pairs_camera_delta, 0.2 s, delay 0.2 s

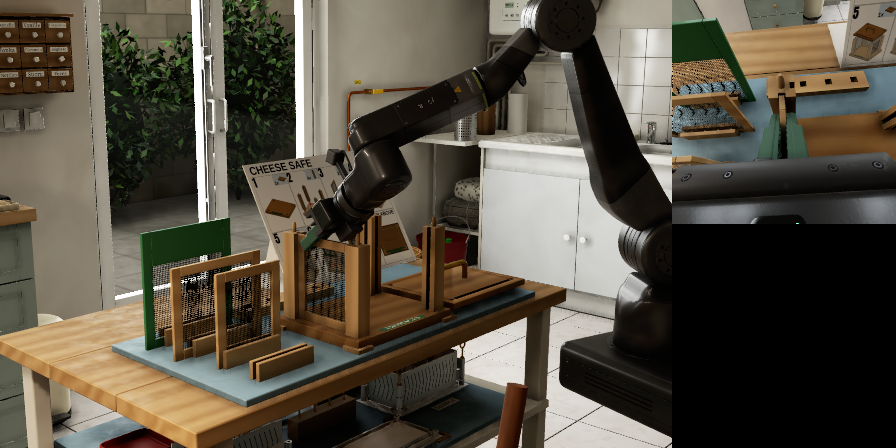R -45 33 1604, -55 53 65, 69 -15 71, 6. Base. Camera 535, 0 -98 -20

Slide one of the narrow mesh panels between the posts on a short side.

position x=+0 y=+2 z=+1 grip=+20 | base forward=+0 left=+0 turn_left=+0.0
